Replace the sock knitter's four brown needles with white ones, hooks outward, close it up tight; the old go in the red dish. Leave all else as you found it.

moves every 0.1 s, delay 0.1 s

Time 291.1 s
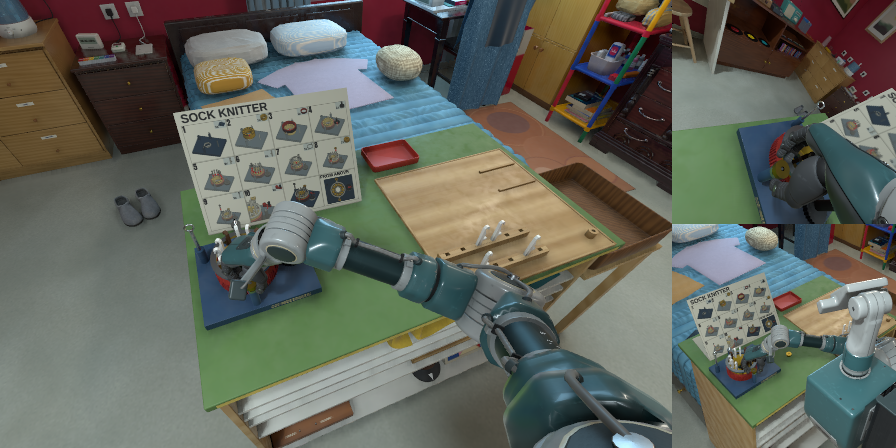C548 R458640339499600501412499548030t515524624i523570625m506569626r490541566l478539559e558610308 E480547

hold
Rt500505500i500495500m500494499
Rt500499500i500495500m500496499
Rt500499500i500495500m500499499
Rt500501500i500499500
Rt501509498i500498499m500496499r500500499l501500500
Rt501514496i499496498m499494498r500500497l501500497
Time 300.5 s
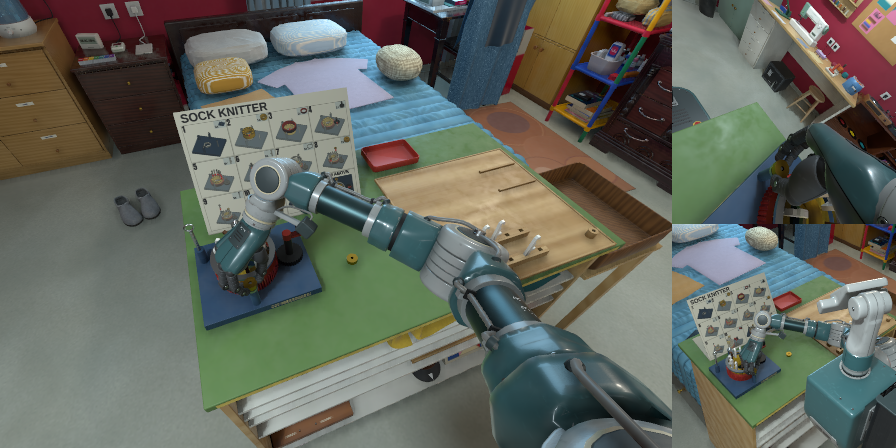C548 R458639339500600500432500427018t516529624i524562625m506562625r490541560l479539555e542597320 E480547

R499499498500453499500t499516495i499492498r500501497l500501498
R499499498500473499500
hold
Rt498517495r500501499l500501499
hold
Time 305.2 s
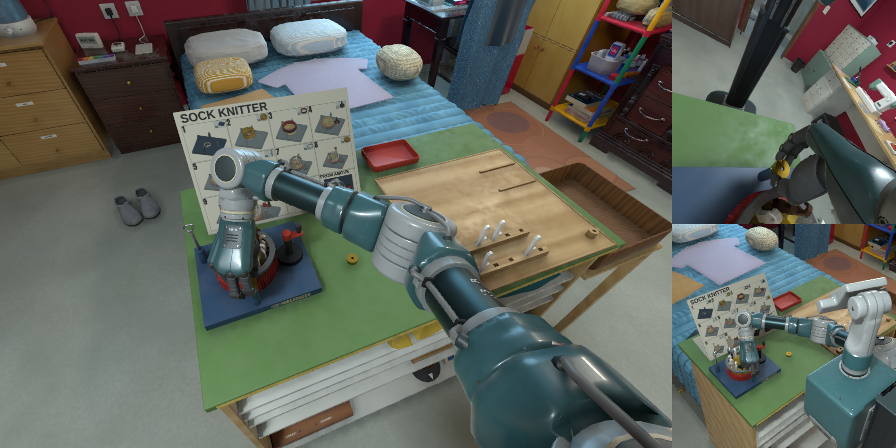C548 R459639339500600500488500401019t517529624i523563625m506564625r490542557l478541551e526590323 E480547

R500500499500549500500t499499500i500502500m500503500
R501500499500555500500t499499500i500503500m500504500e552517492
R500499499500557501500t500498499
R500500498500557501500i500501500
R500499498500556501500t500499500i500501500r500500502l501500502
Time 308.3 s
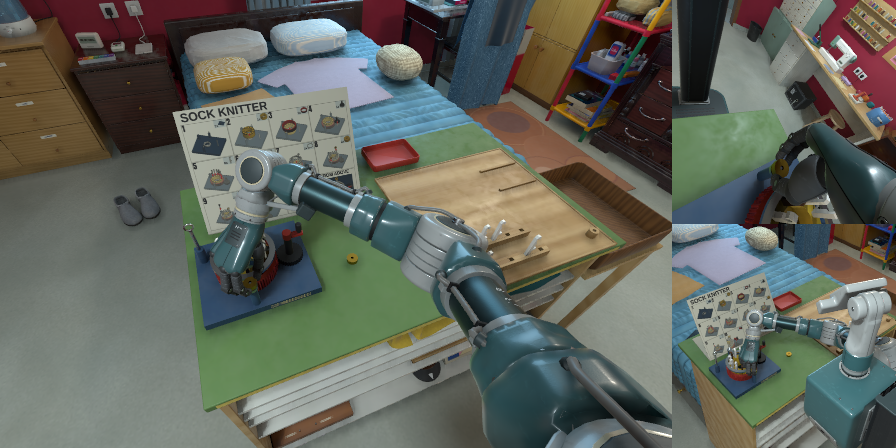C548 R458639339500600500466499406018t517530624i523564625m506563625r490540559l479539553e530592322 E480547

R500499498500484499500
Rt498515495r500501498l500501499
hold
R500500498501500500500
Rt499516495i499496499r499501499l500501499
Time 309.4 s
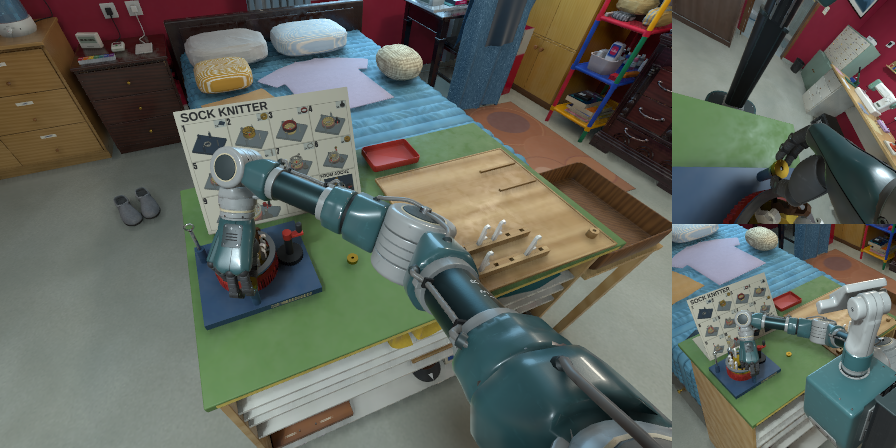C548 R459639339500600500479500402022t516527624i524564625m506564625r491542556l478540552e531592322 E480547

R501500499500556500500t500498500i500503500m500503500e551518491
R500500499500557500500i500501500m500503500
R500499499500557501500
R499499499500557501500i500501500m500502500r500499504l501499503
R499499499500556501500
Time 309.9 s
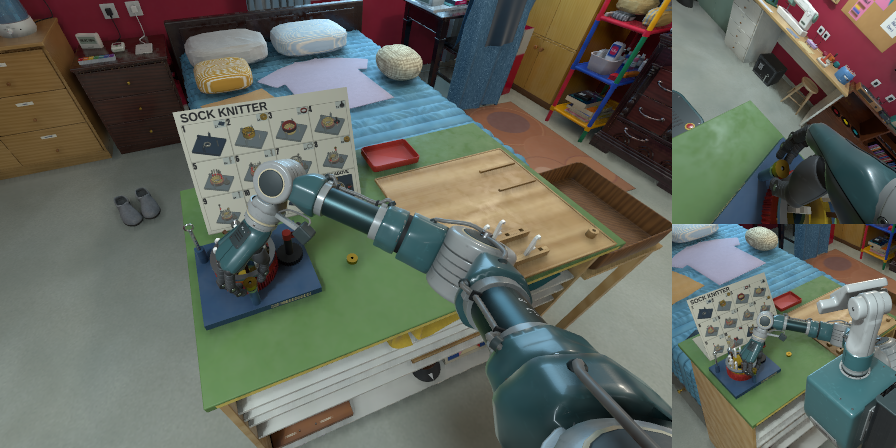C548 R459639339501600500413501450027t516525624i524567625m506568625r490541556l478540552e549599318 E480547

R499500499500554501500i500502501r500499507
R499500499501554501500l500501504
R499499499501548501500r500500504l500500503
R498498499501530501500l500500503
Rr500500502l500500502
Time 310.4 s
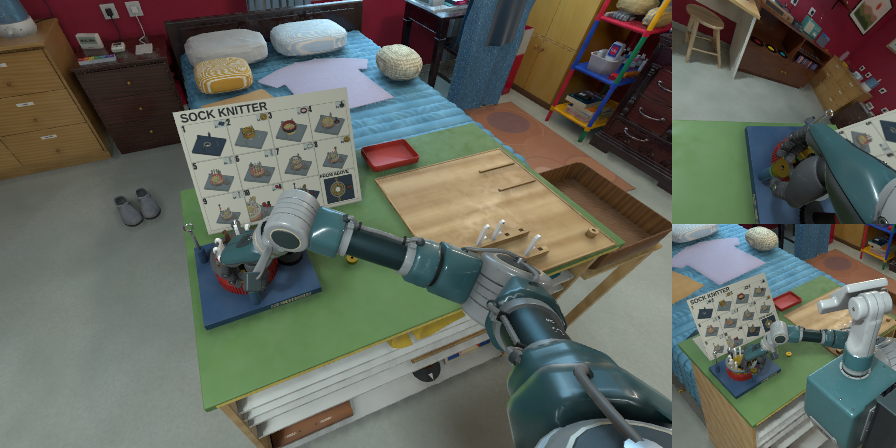C548 R458639339500600499410500545029t515525624i524569626m506569625r491540564l478540557e559606311 E480547

hold
R500500499l500500501
Rt500501500i500498500m500499500
Rt500505500i500494500m500495500
hold
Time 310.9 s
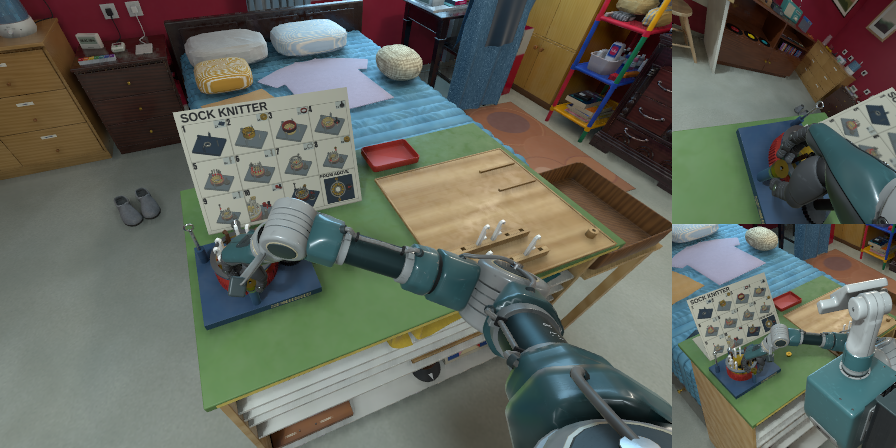C548 R458639339500600500412500548028t516525624i524568626m506568625r491540566l478540559e559606311 E480547

Ri500494500m501495500
Rt500499500i500498500m501495500
Rm500495500
Rt500506499i499495499m500498499
Rt501514497i499493498m499496498r500501498l501500498
Rt501519495i499491497m500494496r500500497
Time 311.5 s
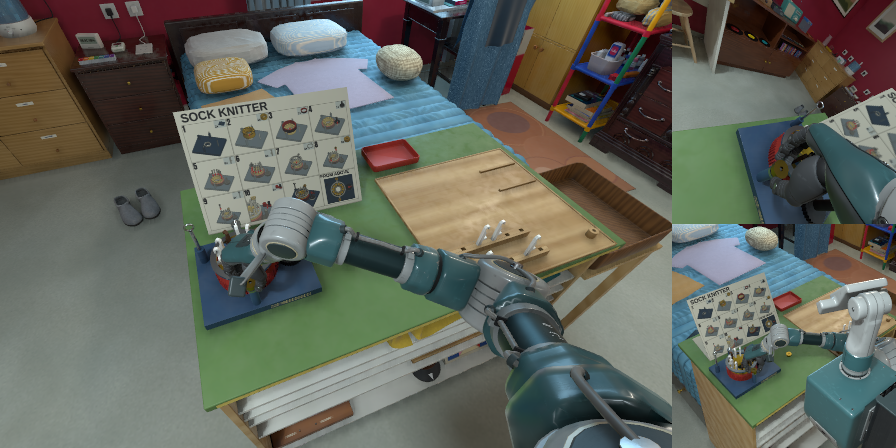C548 R458639339500600500412500548020t515528625i524563626m506563626r491540565l478539559e559606311 E480547

R500500498500485500500t501516495l501501497
R500500498500465500500t502516495i499490497m500493497r499500497
R500500499500451500500r499500497l500500498
R499500499500447500500t502516496i498489497m499491497l500500498
R499500498500445500500t502517495i498488496r500500497l500500498
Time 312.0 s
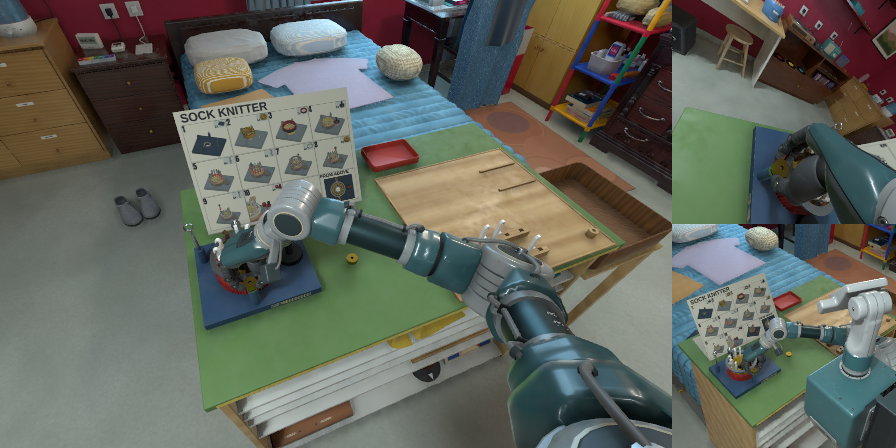C548 R458639339500600500400500502018t515530624i525563626m506563625r490540561l479540555e559601314 E480547

R499500498500444500500l500501498
R500500498501443500500r500501497l500501498
R500500498501443500500
R500500498500443500500m500493497r500501498l500501498
R500500498500443499500
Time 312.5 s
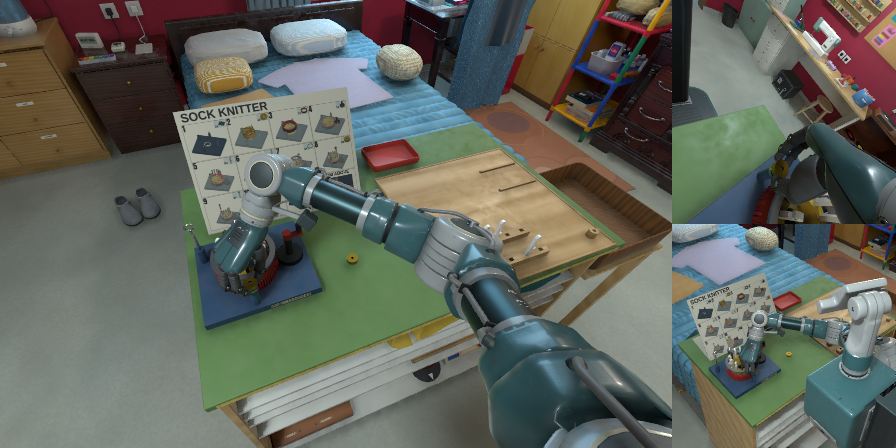C548 R459639339500600500442500419018t515529624i525562626m506562625r490541558l478541552e543595321 E480547

R500499499500455499500
R500499499501476500500r500501499
R500499499501493500500
hold
Rr500502499
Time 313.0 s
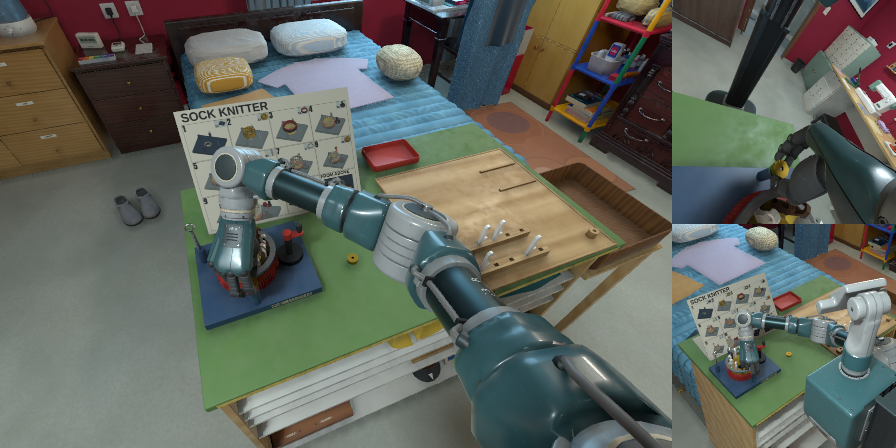C548 R459639339500600499489499401018t516529624i525562626m506561625r490542556l478542551e526589323 E480547

Rt501514496i498492498m500495498r500501500
Rt500505499i499497499m500498499
R500500498500504500500t500499500i500501500m500501500r500499500
R500500498500522500500t500498500i500501500m500501500r500499500
R500500499500542500500t500498500i500502500m500502500
R501500499500554500500t500499500i500503500m500503500e549517493
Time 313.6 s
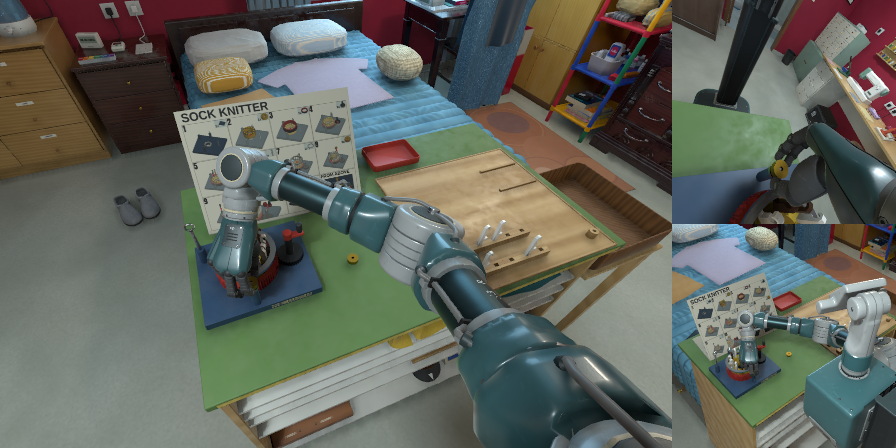C548 R459639339500600500462500408023t515526625i525564626m506563625r490542556l478542551e534593322 E480547

R500499499500557501500t501496500i500506500m500506500r500499502l500499501
R499499499500557501500t500498500m500505500r500498503l500500503
R499499499500557501500m500504500r500499506l500499504
R499499499500556501500i499501500m500501500l501497504
R499499498500555501500r500500503l501498505e527514484
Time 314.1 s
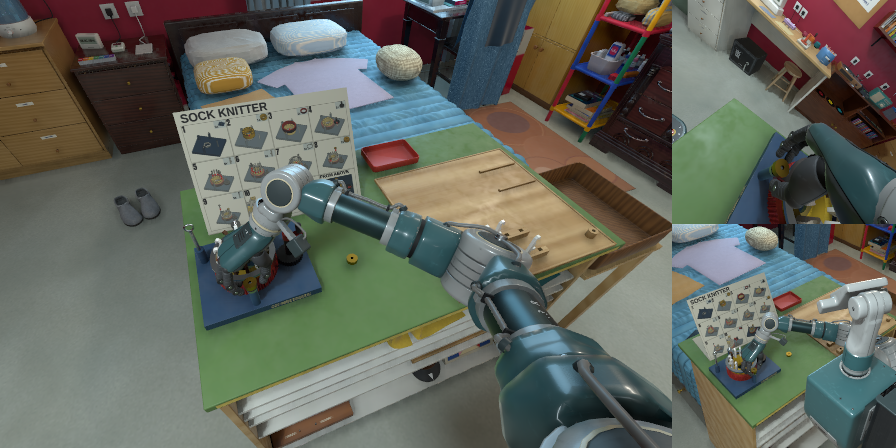C548 R459639339501600500402501480031t515524625i524570626m506570625r490540561l478540555e556599316 E480547

R498499498500555501500r500500502l501499503e514523481
R498499499501553501500r500500502
R498499499501537501500l500500502
R499499500501517501500r500500502
Rr500500502
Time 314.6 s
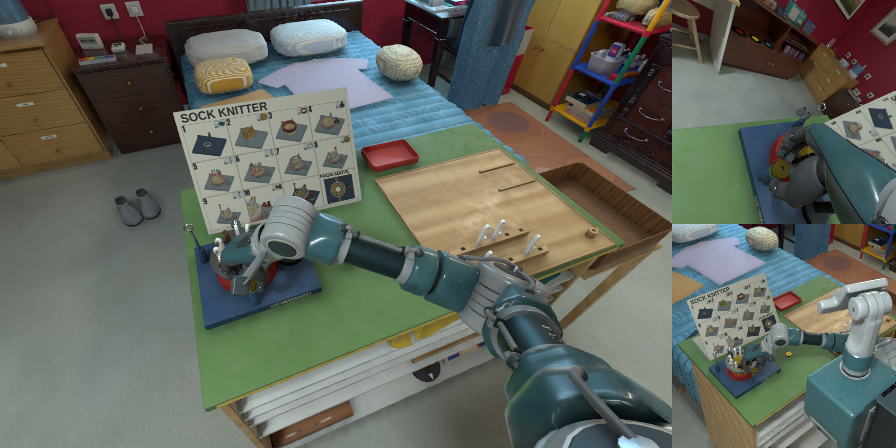C547 R458639339500600500412500547031t515524625i524570626m506570625r490540564l479539559e559607310 E480547

hold
hold
R499499498t500502500i500497500m500499500
Rt500506500i500494500m500495500
Ri500493500
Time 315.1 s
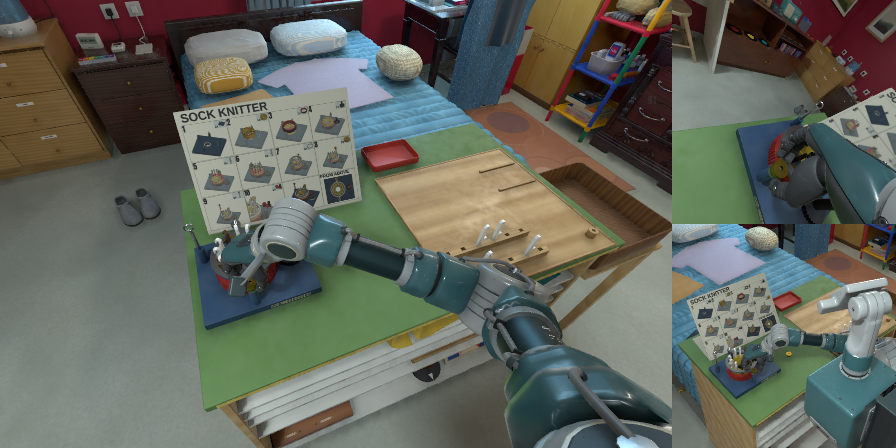C548 R458639339500600500412500548027t516526625i524567626m506568625r490540566l478539560e558608310 E480547

Rt499505500i500493500m500495500
Rt499500500i500493500m500495500
Ri500498499m500495500
Rt500504499i500496499m500499500
Rt501512497i499494498m500498498r500500499l500500499
Rt501519495i499491498m500495497r500500497l501500497
Ri498491497m500494497
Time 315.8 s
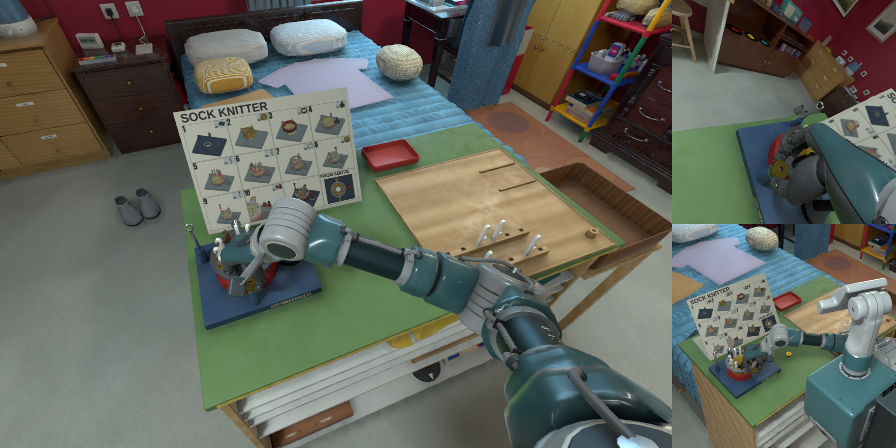C548 R458639339500600500412500548020t515527625i524562626m506563626r490540566l478539560e559608310 E480547

R500500499500499500500t501517495i498490497m500493497r500500497
R500500499500485500500r500500497l501500497
R500500499500465499500t501517495
R500500499500451499500t501518494i498489496m500492497r500500497
R500500499500447500500r499500497l500500498
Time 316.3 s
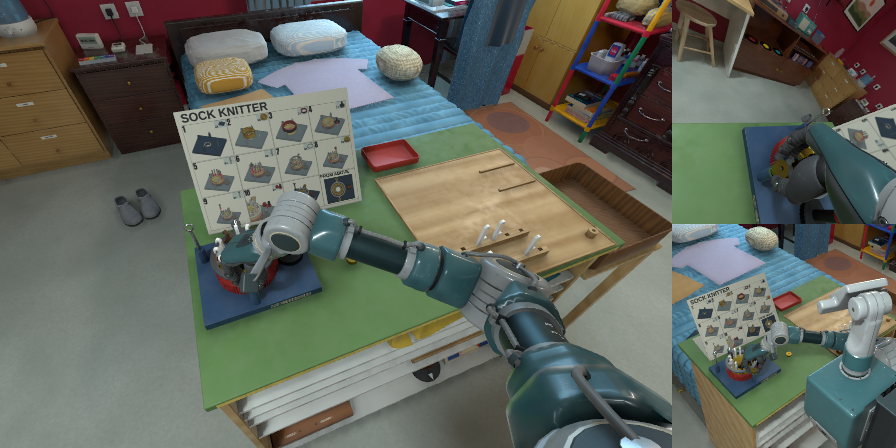C548 R458639339500600500402500520018t515529624i524562626m506563625r491540561l480539555e559603314 E480547

R500500499500446500500l500500498
R500500499500444500500r499501498
R499500499500443500500r500501498l500501498
R499500499500442500500
R499500498500443500500
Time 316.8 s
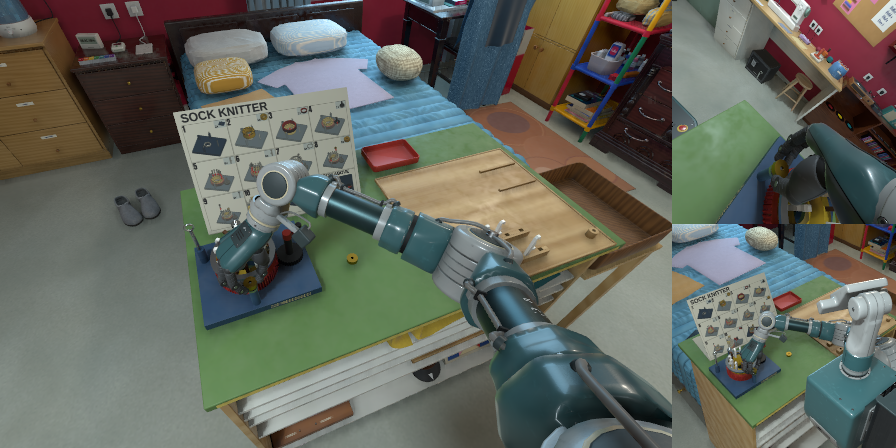C548 R458639339500600500426500432018t515529624i524561626m506563625r490541557l479540552e542596321 E480547

R500500498500443499500r500502499l500501499
R500499498500454499500
R499499498500475499500
hold
R500500498501499500500
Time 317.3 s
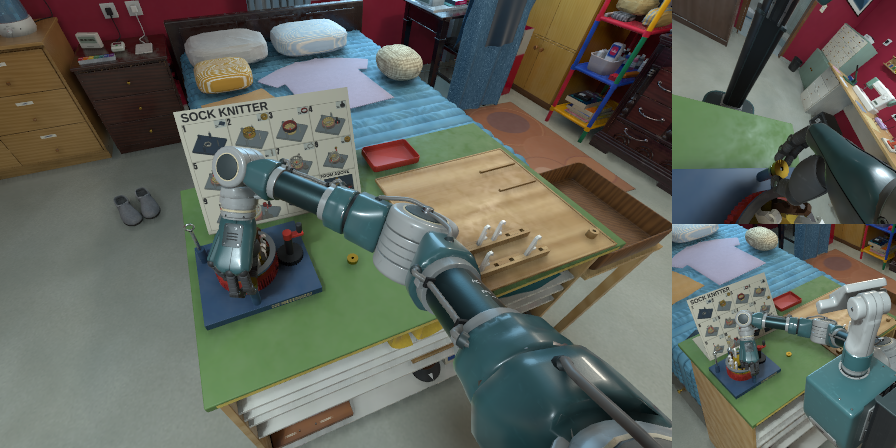C548 R459639339500600499488499401018t516529624i524561626m506563625r490542556l478541551e527590323 E480547

hold
hold
Rt501514496i499493498m500495498
R499500499500504500500t500505499i500498499m500498499
R499500499500522500500t500499500i500501500m500501500
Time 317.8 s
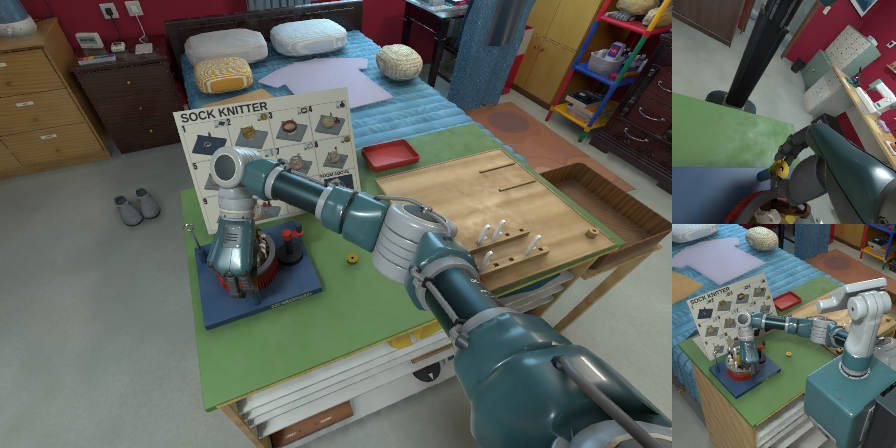C548 R459639339500600500487500401019t516528624i525561626m506563625r490542556l478541551e527590323 E480547

R500500499500542500500t500499500i500501500m500501500
R500500499500554500500t500498500i499502500m500502500
R500500499500556500500t500498500i499502500m500502500e551516490
R499499499500556501500t500496500i499506500m500505500r500499501l500499501
R499499499500556501500i500507500m500504500r500497503l501498503
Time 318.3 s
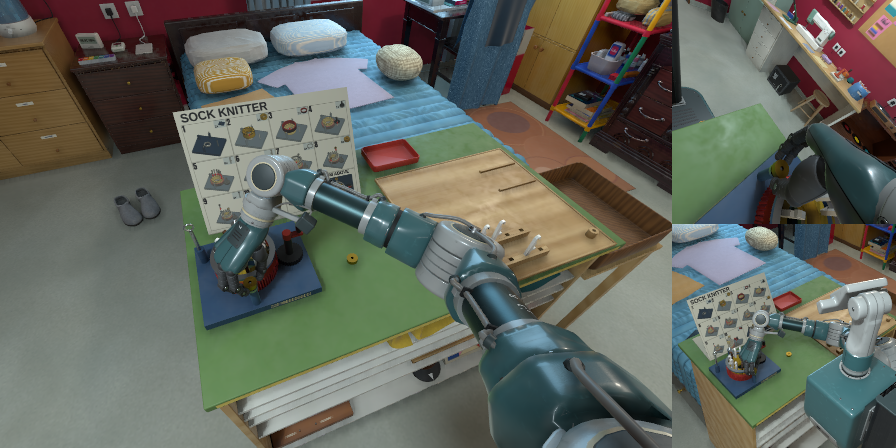C548 R458639339501600500417501444026t515525624i524565626m506566625r490542556l478541551e548598319 E480547

R499499498500556501500t500499500i500505500r500498506l501498505
R499500498500555501500
R499500498500554501500i500499500
R499500499500552501500r500500502l500500502
R499499499500537501500r500500502
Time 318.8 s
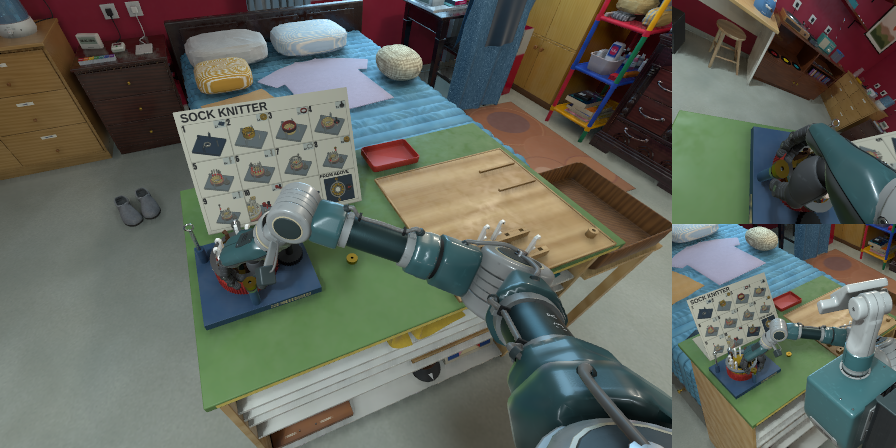C548 R458639339500600500403500526030t515524624i524570626m507569625r490540562l479539556e559602314 E480547

R499499499500517500500r500500502l500500502
Rr500500502l500500502
Rr500500502
Rr500500502l500500502
Rt500505500i500494500m500496500
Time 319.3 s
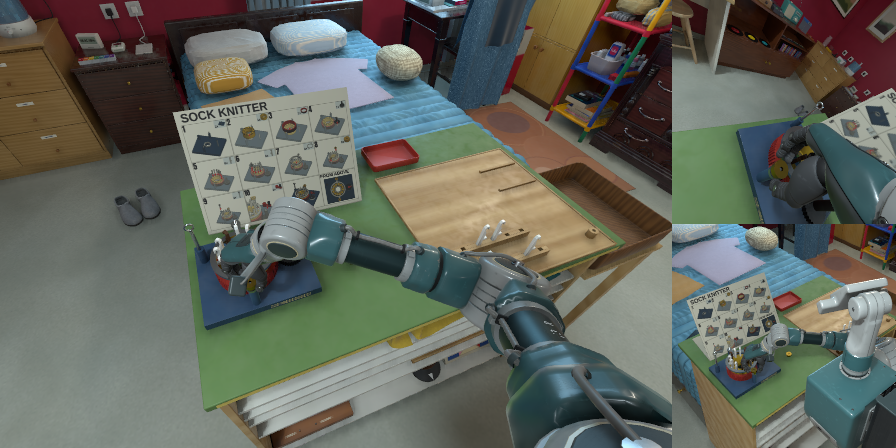C548 R458639339499600500412500548030t515524624i524569626m507569625r490540565l478539559e559605311 E480547

hold
Rt500505500i500493500m500495500
Rt500502500i500493500m500495500
Rt500500499i500498499m500495500
Rt500505498i499496498m500499499l500500499
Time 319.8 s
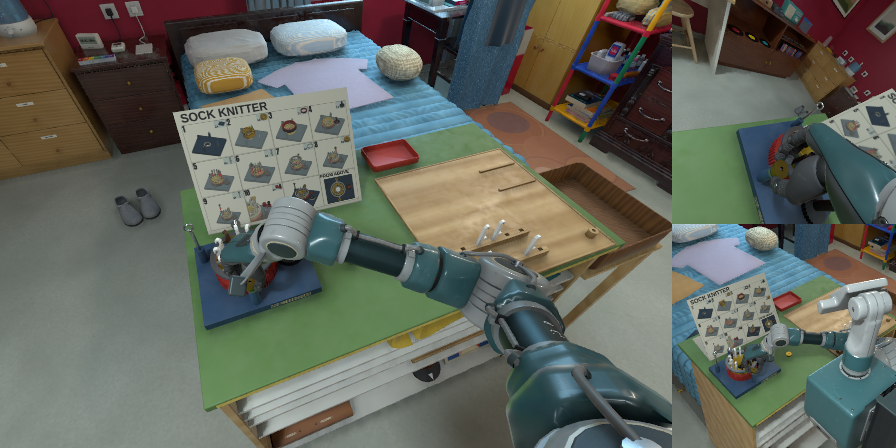C548 R458639339499600500412500548021t515527624i524562626m507564626r490540566l478539560e559605311 E480547

Rt501513497i498494498m500497498r500500498l501500498
Rt501515496i498493498m499496497r500500497l501500497
R500500499500493500500t501513497
R500500499500474499500r500500497l501500497
R500500499501456499500r500500497
R500500499501447500500t501513496i499492497m500494498l501501497
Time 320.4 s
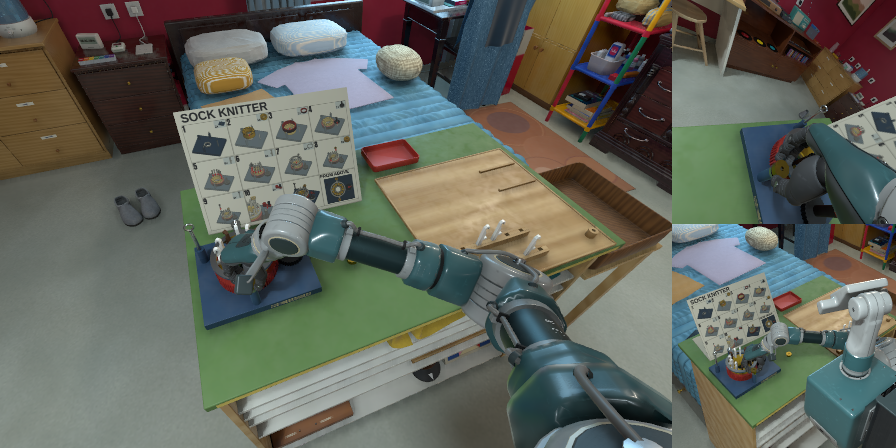C547 R458639339501600500404501527019t516530624i524563626m506564624r490540562l479539556e560602314 E480547

R500500499500446500500t501515496i499491497r500500497e480489513
R499500499500445500500t500516496i499490497m500493498l500500498
R499500499500444500500r500501497l500500498
R499500499500443500500t500515495
R499500499500442500500
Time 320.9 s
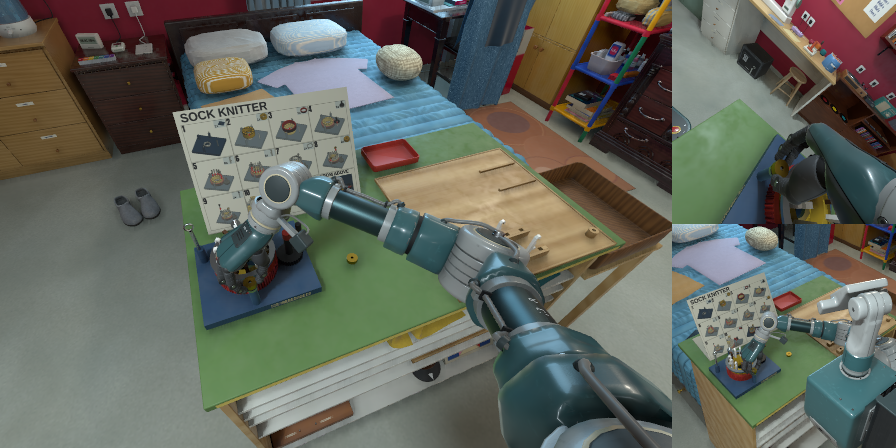C548 R458639339500600500416500446018t516530624i524562625m505564625r491540559l479539553e549597319 E480547

R499500498500442499500r499501499l500501499
R499500498500448499500
R499500498500467499500
R499500498500486499500t499516495r500501499l500501499
hold
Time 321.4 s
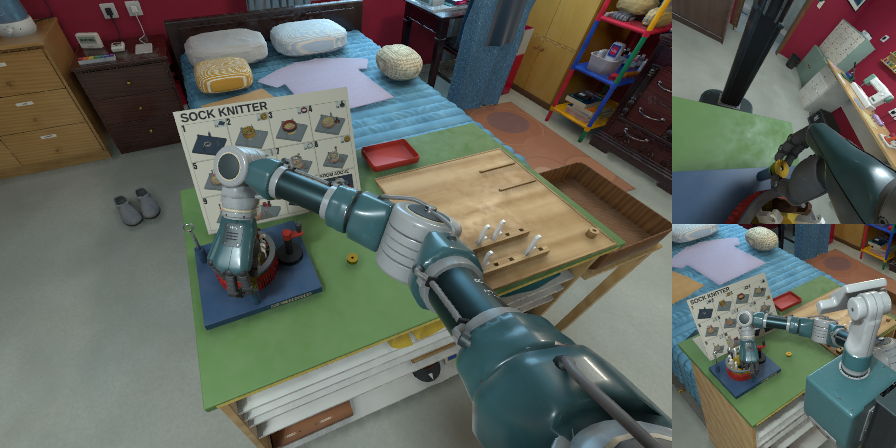C548 R459638339499600499487499401018t516530624i524562625m505563625r490541557l479541552e527589323 E480547

hold
Rt499511497i499494498m500496498
R499500498500504500500t500503499i500498499m500499499
R499500498500522500500t500499500i500501500m500501500
R500500499500542500500t500499500i500502500m500502500e539513497
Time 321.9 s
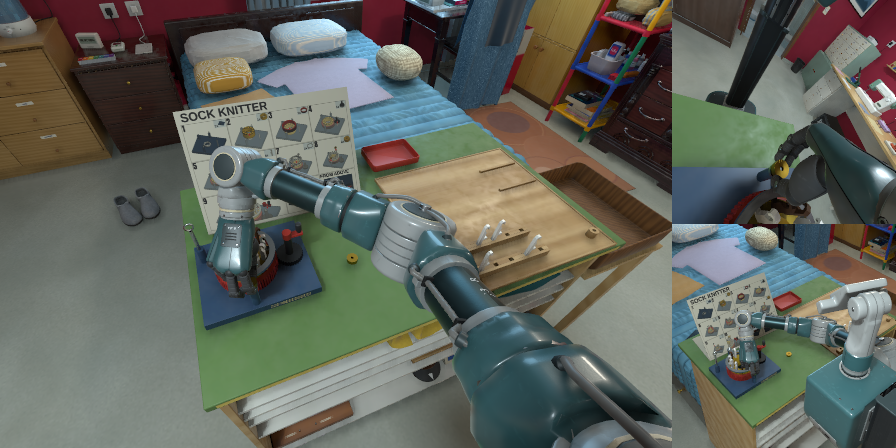C548 R459638339500600499484499401019t515528624i525562625m505563624r490542556l478541551e529591323 E480547

R500500499500554500500t500499500i499502500m500503500
R500500499500557501500t501498500i500502500m500503500
R500500499500557501500t501497500i500503500m500503500
R500499499500556501500t501497500
R499499499500555501500t500499500i500504500m500502501r500499504l500498502
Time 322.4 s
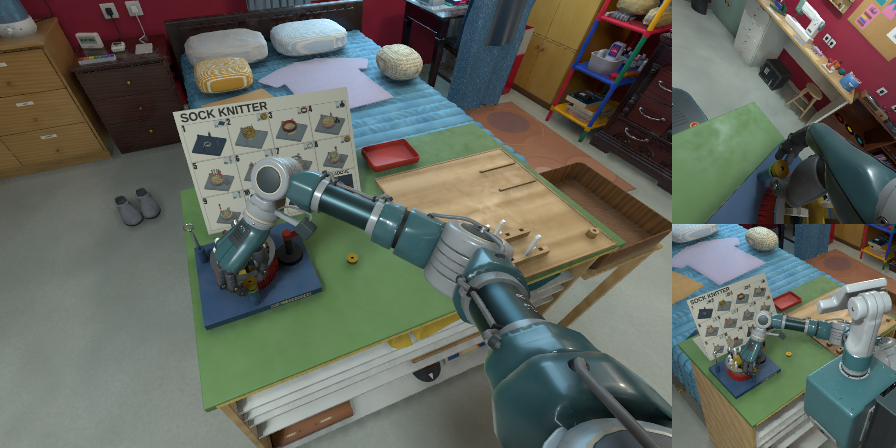C548 R458639339500600500412500453026t516525624i525566625m505567624r490542556l478541551e552598318 E480547

R499499498500554501500i499503500l500498505
R499500498500554500500t499500500m501501501r500497505l500499504e514520482
R499500499500553500500r500499505l500500503
R499499499500538501500r500500504
R499499500501518501500r500501504l500500502
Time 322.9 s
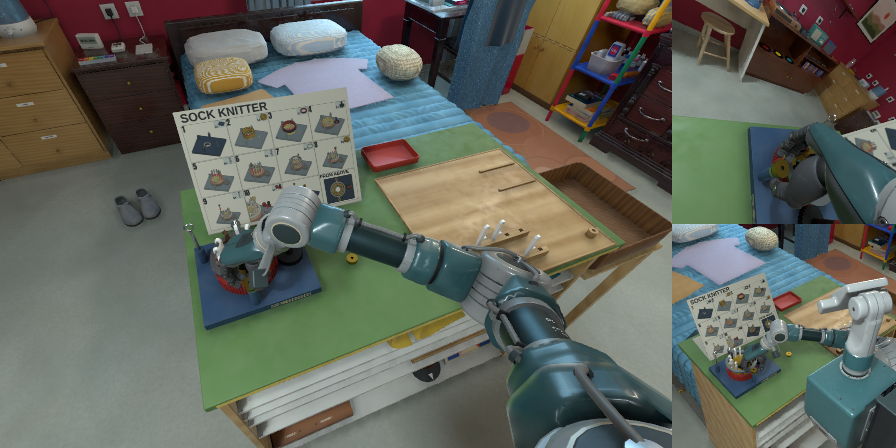C548 R458639339500600499409500541030t515524624i524569626m506569625r490540563l478540556e559607311 E480547

R500500500r500500502
Rr500500502
Rl501500502
Rt500504500i500495500m500495500l501499502
hold
